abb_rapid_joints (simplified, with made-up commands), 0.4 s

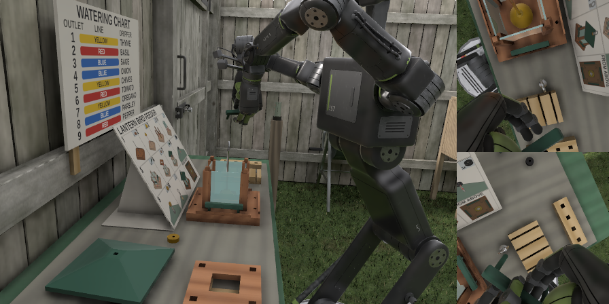R joints 117 68 -98 127 113 -91 145, 340 -204 1098, -5 71 -70, 6 -70 -71, 9, tips 15 35 124, 23 59 125, 7 58 125, -10 43 56, -22 41 51. L joints 127 -3 -114 96 133 -44 172, 369 -194 1090, 3 -85 -52, 5 -52 85, 30, tips 14 -24 124, 24 -69 125, 6 -69 125, -10 -40 66, -21 -39 60. Torso joints 449. Base. Camera 722 936 1271, -27 -93 -26, -96 27 4
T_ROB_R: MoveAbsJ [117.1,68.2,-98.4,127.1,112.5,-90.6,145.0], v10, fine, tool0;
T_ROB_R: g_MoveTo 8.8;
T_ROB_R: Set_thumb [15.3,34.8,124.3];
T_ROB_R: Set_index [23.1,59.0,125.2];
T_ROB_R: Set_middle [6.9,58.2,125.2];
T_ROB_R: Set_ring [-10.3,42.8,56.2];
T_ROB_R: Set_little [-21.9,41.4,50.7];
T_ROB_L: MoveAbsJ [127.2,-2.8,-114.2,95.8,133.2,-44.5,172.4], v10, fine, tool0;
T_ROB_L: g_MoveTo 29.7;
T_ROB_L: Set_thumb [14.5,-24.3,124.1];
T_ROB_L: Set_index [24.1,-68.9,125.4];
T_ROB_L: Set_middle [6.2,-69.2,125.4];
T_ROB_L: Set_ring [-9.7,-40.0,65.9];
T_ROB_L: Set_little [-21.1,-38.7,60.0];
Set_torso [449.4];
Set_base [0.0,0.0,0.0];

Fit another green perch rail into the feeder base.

T_ROB_R: MoveAbsJ [117.0,68.3,-98.4,127.0,112.5,-90.6,144.9], v10, fine, tool0;
T_ROB_R: g_MoveTo 0.0;
T_ROB_R: Set_thumb [15.7,53.3,117.9];
T_ROB_R: Set_index [21.8,50.3,122.2];
T_ROB_R: Set_middle [5.9,47.5,120.3];
T_ROB_R: Set_ring [-10.7,42.3,55.9];
T_ROB_R: Set_little [-21.5,41.4,50.6];
T_ROB_L: MoveAbsJ [127.2,-2.8,-114.2,95.7,133.2,-44.4,172.4], v10, fine, tool0;
T_ROB_L: g_MoveTo 17.6;
T_ROB_L: Set_thumb [15.5,-29.3,124.1];
T_ROB_L: Set_index [24.2,-61.5,125.5];
T_ROB_L: Set_middle [6.2,-61.7,125.4];
T_ROB_L: Set_ring [-9.8,-40.2,65.7];
T_ROB_L: Set_little [-20.9,-39.1,59.6];
Set_base [0.1,0.2,0.0];
